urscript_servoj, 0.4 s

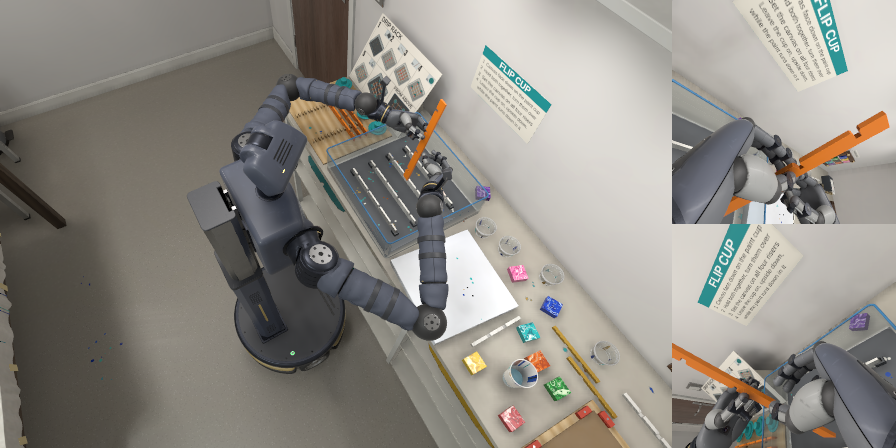R joints 74 58 -61 121 64 -37 129, 551 -78 282, 17 98 -10, 93 -19 -33, 18, tips 15 30 124, 23 63 126, 6 63 126, -10 40 66, -21 39 60. L joints 85 45 -76 108 78 -21 120, 570 -16 305, -5 -100 5, -94 6 34, 2, tips 14 -38 124, 23 -54 126, 7 -55 125, -10 -43 56, -22 -42 51. Torso joints 631. Base. Camera -105 -642 1274, 24 43 -87, 87 -50 0
servoj([1.2884, 1.0200, -1.0601, 2.1111, 1.1151, -0.6481, 2.2457]) # right
rq_move(208) # right
set_thumb([0.015, 0.030, 0.124]) # right
set_index([0.023, 0.063, 0.126]) # right
set_middle([0.006, 0.063, 0.126]) # right
set_ring([-0.010, 0.040, 0.066]) # right
set_little([-0.021, 0.039, 0.060]) # right
servoj([1.4863, 0.7826, -1.3228, 1.8764, 1.3553, -0.3682, 2.0946]) # left
rq_move(250) # left
set_thumb([0.014, -0.038, 0.124]) # left
set_index([0.023, -0.054, 0.126]) # left
set_middle([0.007, -0.055, 0.125]) # left
set_ring([-0.010, -0.043, 0.056]) # left
set_little([-0.022, -0.042, 0.051]) # left
set_torso([0.631])
set_base([0.000, 0.000, 0.0000])

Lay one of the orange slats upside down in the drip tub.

servoj([1.2602, 0.9736, -1.0547, 2.1052, 1.0260, -0.6323, 2.2845]) # right
rq_move(207) # right
set_ring([-0.010, 0.040, 0.067]) # right
servoj([1.4862, 0.7830, -1.3231, 1.8754, 1.3590, -0.3677, 2.0916]) # left
rq_move(255) # left
set_thumb([0.016, -0.049, 0.120]) # left
set_index([0.023, -0.050, 0.124]) # left
set_middle([0.006, -0.051, 0.123]) # left
set_little([-0.021, -0.041, 0.052]) # left
set_base([0.000, 0.000, 0.0001])
